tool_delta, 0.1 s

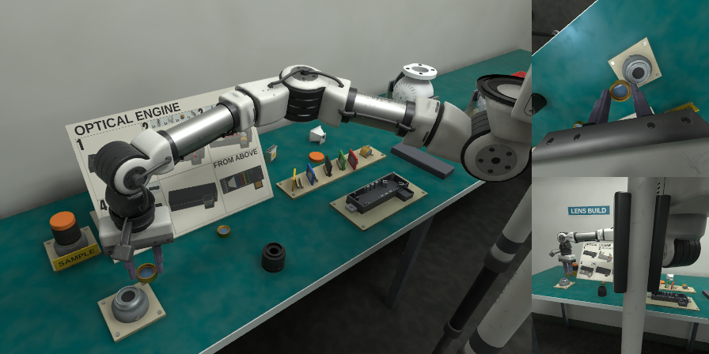R -192 560 457, 1 100 -1, -95 1 -32, 36. Base. Camera 657, 3 60 80, 100 -5 0

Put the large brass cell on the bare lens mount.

R506531507499499502495 B500500500
